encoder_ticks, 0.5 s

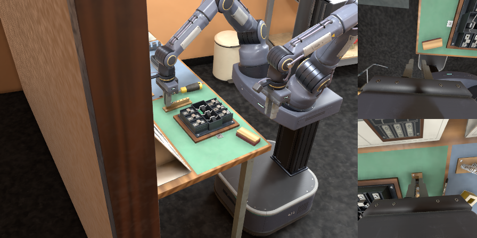R joints -31 54 -29 75 4 59 9, 559 -92 899, 0 0 -100, 2 -100 0, 8. L joints 8 -2 5 114 -21 68 5, 341 289 1027, 0 0 -100, -1 -100 0, 20. Torso joints 499. Base. Camera 1146 1092 1915, -36 -67 -64, -88 48 0
1695,2663,1715,2905,2098,2718,2145,8,2141,2030,2108,3346,1805,2820,2104,20,499,0,0,2048

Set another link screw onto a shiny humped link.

1684,2643,1711,2899,2092,2745,2150,0,2141,2030,2108,3346,1805,2820,2104,20,499,0,0,2048
